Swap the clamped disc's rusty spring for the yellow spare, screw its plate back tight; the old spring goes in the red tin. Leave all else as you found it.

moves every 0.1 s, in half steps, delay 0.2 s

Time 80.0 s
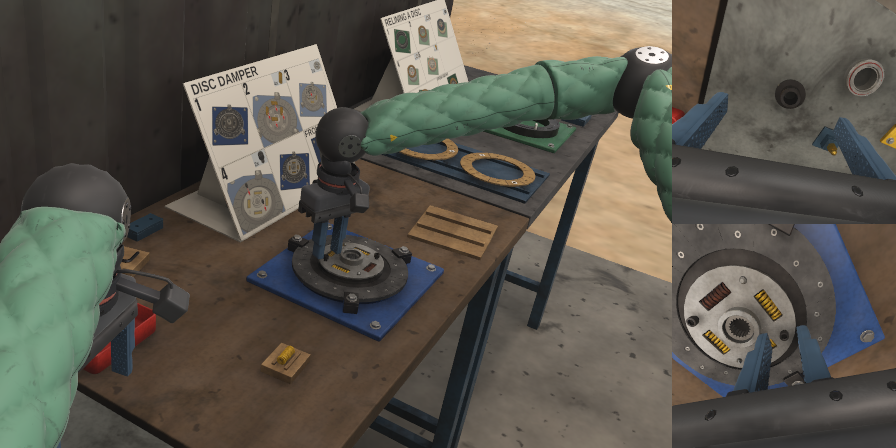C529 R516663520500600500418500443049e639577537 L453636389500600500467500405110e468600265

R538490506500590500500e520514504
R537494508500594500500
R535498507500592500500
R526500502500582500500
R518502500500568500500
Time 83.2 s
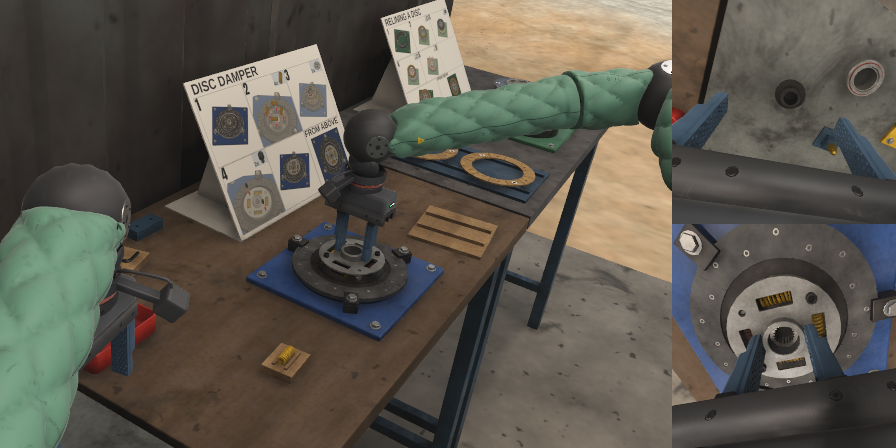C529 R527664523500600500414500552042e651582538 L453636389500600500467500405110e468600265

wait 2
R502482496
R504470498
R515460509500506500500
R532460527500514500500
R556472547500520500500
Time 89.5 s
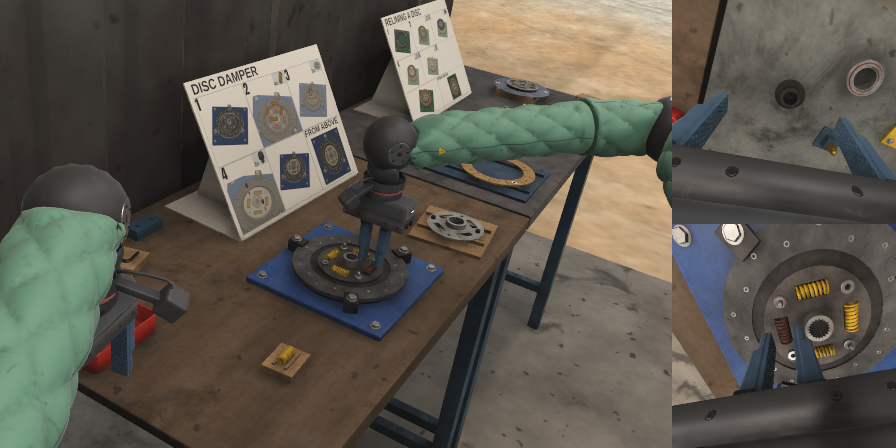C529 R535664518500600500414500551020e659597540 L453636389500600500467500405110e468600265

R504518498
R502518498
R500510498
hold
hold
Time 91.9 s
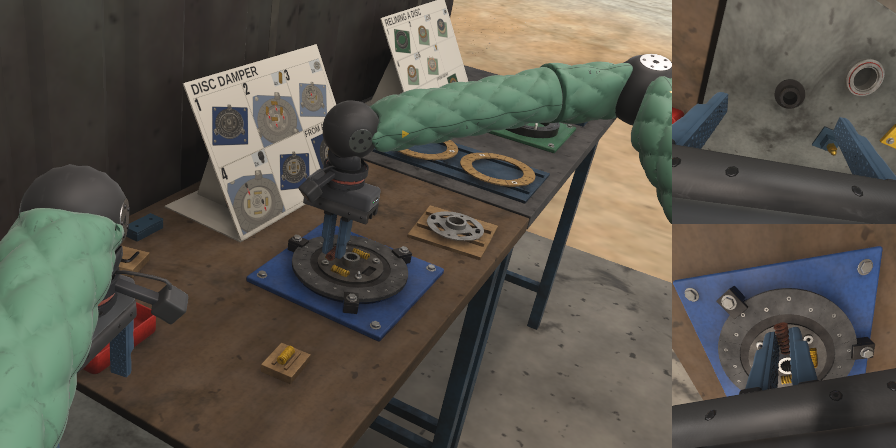C529 R512657507499600500410499543013e632577537 L452636389500600500467500405110e468600265

R402494449497490514500e398474476
R402496449497490514500e395456464
R400496448499490514500e393460460
R400494448499490514500
R402496451497490514500
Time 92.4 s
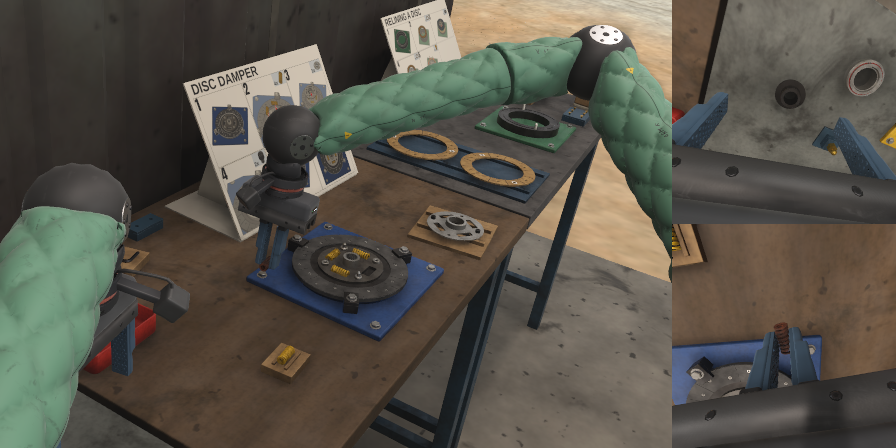C529 R486657494489599496407491534013e607566529 L453636389500600500467500405110e468600265

R400496450497490514500
R402496451499492514500
R404496451499492514500e405516463
R402494449499490514500e405522463
R406504453501490512500e407526461
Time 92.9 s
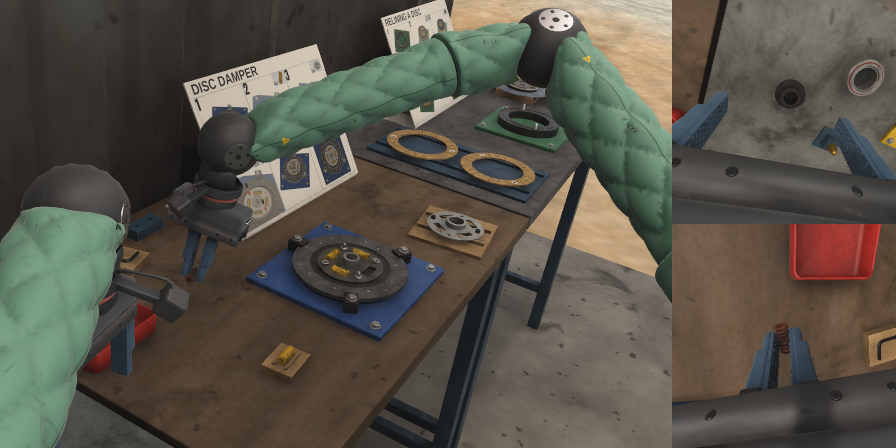C529 R459657481478597493405481526013e585565520 L453636389500600500467500405110e468600265

R412510456501490512500
R441524470501492508500
R467530485501494506500
R490520495
R500502500
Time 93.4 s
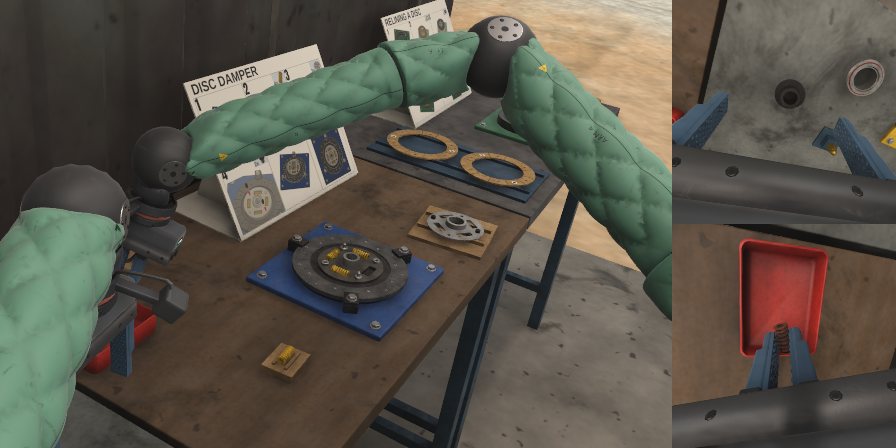C529 R438661470471595491405473518013e569569513 L453636389500600500467500405110e468600265

R504496500500500500500
hold
R502500498
R500512498
R502526498
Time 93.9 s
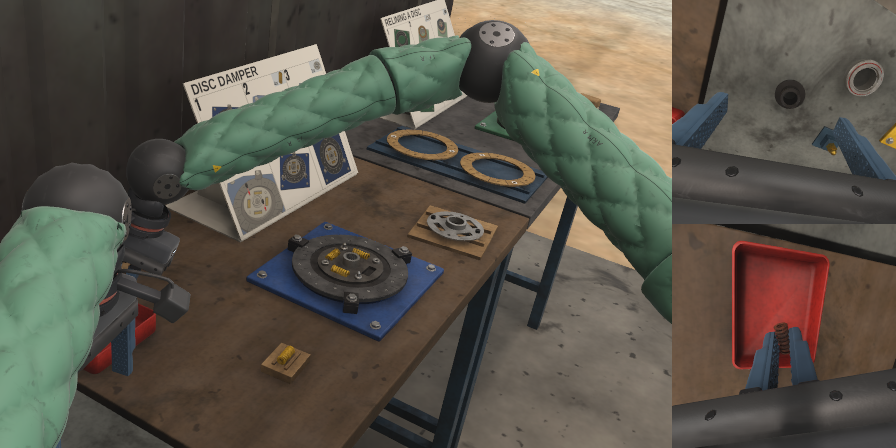C529 R437663470470595491405472517013e568570513 L453635389500600500467500405110e468600265

R502536498
R502536498e474536498
R502526498
R502516498
R502506498
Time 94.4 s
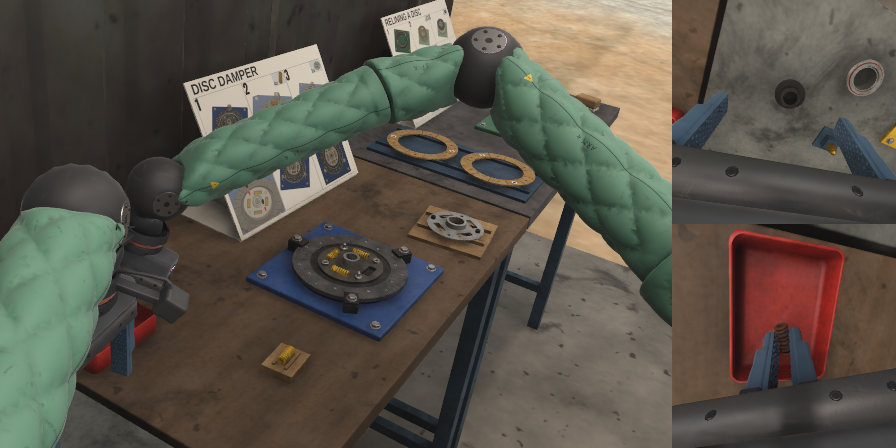C529 R437672470471595491405473517013e566574513 L453636389500600500467500405110e468600265

hold
hold
R502496496500500500510
R502496498500500500507
hold
R500496498
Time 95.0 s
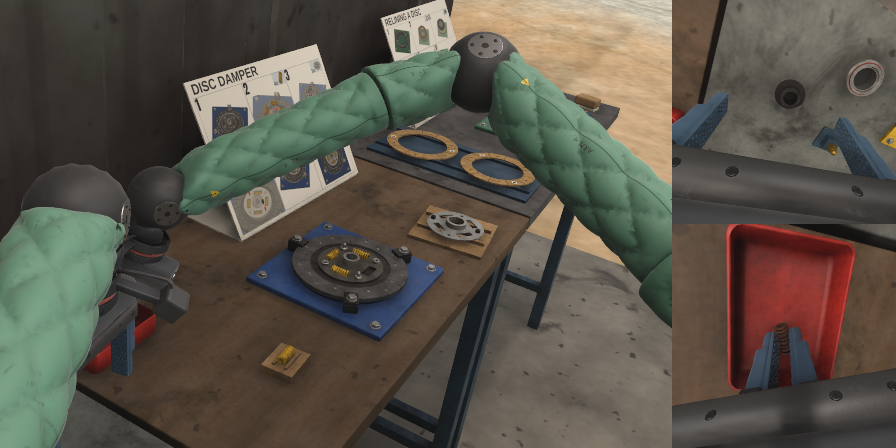C529 R437673470471595491405473517014e566574513 L453636389500600500467500405110e468600265

R500492496
R502466496
R504438498500500500506
R518434496500504500500
R537444491498506498500e516486503
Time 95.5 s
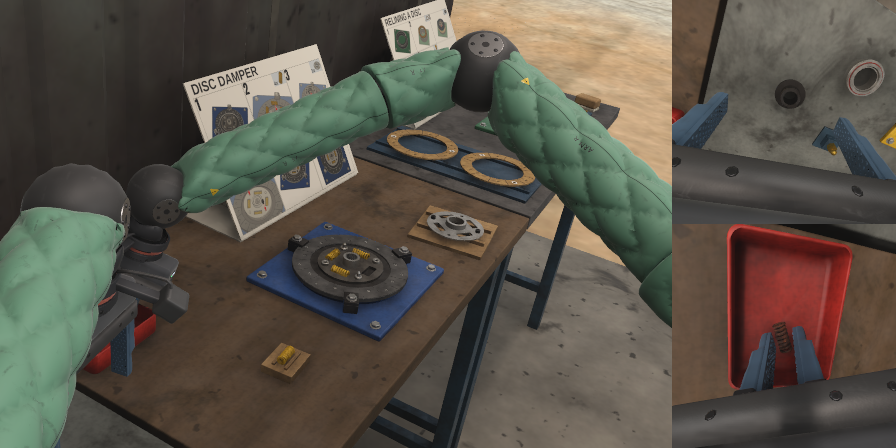C529 R437669470471595490405473517020e568571513 L453636389500600500467500405110e468600265

R567466488499510492500e523486508
R596480485501512486500e533482511
R608492482504512482500e533478509
R612498482504512480500e533482509
R612498480504512480500e531482509
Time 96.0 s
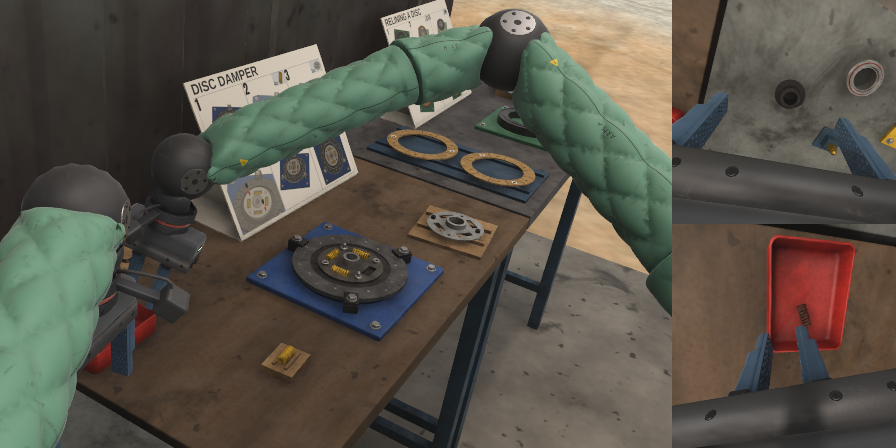C529 R453659467476597493406479525026e580563516 L453636389500600500467500405110e468600265

R614498481504512480500e533484509
R612498480504512482500
R616500481504514482500
R610504482504514482500
R602512482503512484500e522496506
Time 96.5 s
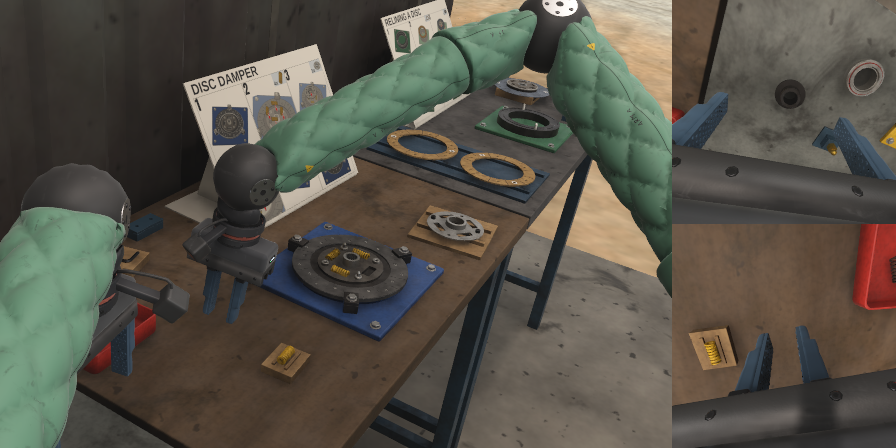C529 R483660463491600498407493535026e593556519 L453636389500600500467500405110e468600265

R572524487503510488500e505510509
R539530492503510494500
R516522496500506498500
hold
hold
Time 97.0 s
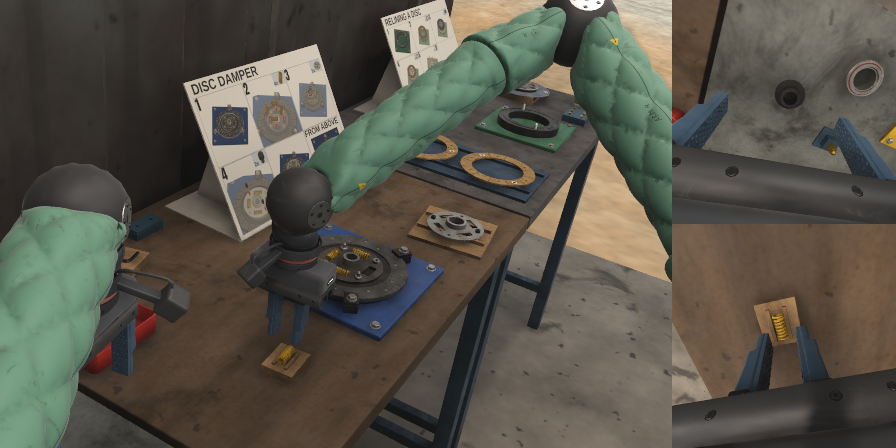C529 R502665460500600500410500545026e598556521 L453636389500600500467500405110e468600265

hold
hold
R502506498
R502514498
R502518496
